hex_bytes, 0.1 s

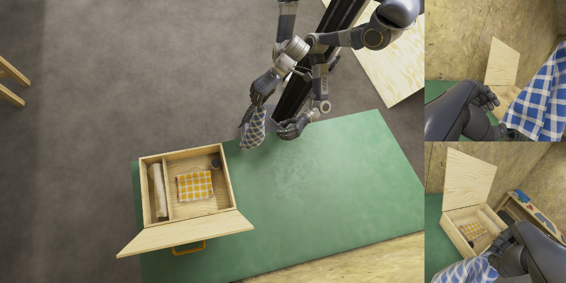R 194 800 502, -9 98 -17, -81 -17 -57, 0, tips 15 42 123, 21 57 126, 5 54 125, -12 50 121, -28 52 110. L 320 997 485, -93 37 -2, 12 33 94, 32, tips 15 -23 124, 21 -70 125, 4 -70 125, -13 -71 122, -28 -73 109. Base. Camera 2060, 0 92 39, 100 0 0

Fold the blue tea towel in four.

8087FB80B7E97E0892FFF80080080080080080080080080080080080080080080080281D7FD8547F983DAA3800800800800800800800800800800800800800800800800800800
